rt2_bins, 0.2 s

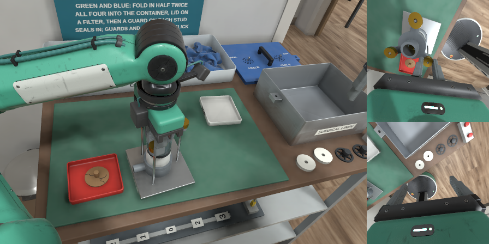R 571 -220 260, 0 0 -100, 0 -100 0, 110. L 407 240 175, 0 -1 -100, -82 -58 1, 23. Base. Camera 77 190 591, 70 1 -72, 13 -98 12

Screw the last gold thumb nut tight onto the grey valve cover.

0 128 128 128 128 128 128 0 128 128 128 128 128 129 225 128 128 128
